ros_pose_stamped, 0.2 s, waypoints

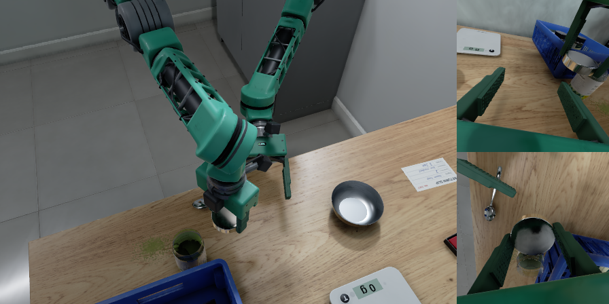R 542 -94 127, 0 -1 -100, 81 59 0, 64. L 494 0 101, 95 -16 -25, -17 -99 0, 90. Base. Camera 877 -154 781, -60 12 -79, 21 98 -1
right_pose: {position: {x: 0.5417, y: -0.0941, z: 0.1270}, orientation: {x: 0.452, y: 0.892, z: -0.003, w: 0.001}}
right_gripper: {position: 0.0638}
left_pose: {position: {x: 0.4937, y: 0.0004, z: 0.1005}, orientation: {x: 0.788, y: -0.065, z: 0.610, w: 0.053}}
left_gripper: {position: 0.0895}
base: {forward: 0.0000, left: 0.0000, turn_left: 0.000}

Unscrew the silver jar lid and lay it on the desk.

right_pose: {position: {x: 0.5297, y: -0.0624, z: 0.0863}, orientation: {x: 0.499, y: 0.866, z: -0.001, w: 0.000}}
right_gripper: {position: 0.0510}
left_pose: {position: {x: 0.4926, y: 0.0677, z: 0.1106}, orientation: {x: 0.789, y: -0.036, z: 0.613, w: 0.025}}
base: {forward: -0.0002, left: 0.0001, turn_left: 0.000}
